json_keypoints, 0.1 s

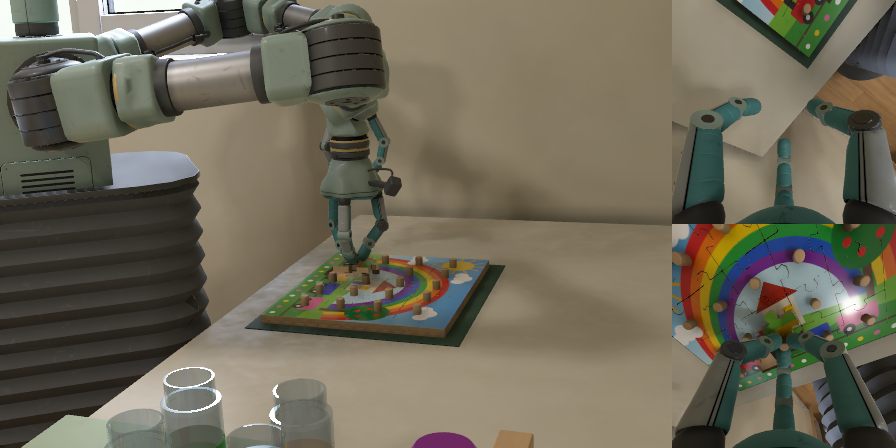R 454 -119 63, 0 -1 -100, -100 8 0, 7, tips 0 -11 146, 10 6 146, -10 6 147. L 529 119 153, -1 0 -100, -89 -46 1, 60, tips 0 38 147, 33 -19 146, -33 -19 146. Base. Camera 78 -1376 439, 26 93 -24, 96 -28 -5
{"right": {"points": [454.1, -117.6, 183.2, 467.1, -119.6, 63.2, 440.2, -117.5, 63.3], "thumb": [0.0, -11.4, 146.2], "index": [10.3, 5.8, 146.1], "middle": [-9.7, 5.6, 146.5]}, "left": {"points": [529.4, 119.6, 272.9, 493.1, 101.0, 153.2, 564.1, 137.6, 152.7], "thumb": [0.0, 38.1, 146.8], "index": [33.1, -18.6, 146.3], "middle": [-32.7, -18.8, 146.3]}, "base": [0.0, 0.0, 0.000]}

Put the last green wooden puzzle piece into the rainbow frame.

{"right": {"points": [454.9, -54.8, 176.4, 464.8, -55.7, 56.4, 444.9, -53.8, 56.4], "thumb": [0.0, -3.1, 142.3], "index": [-0.6, 0.0, 140.3], "middle": [1.3, -0.7, 140.6]}, "left": {"points": [561.8, 179.3, 274.8, 530.7, 154.1, 154.9, 593.4, 203.1, 154.7], "thumb": [0.0, 38.2, 146.8], "index": [33.3, -18.6, 146.2], "middle": [-33.6, -19.4, 146.3]}}
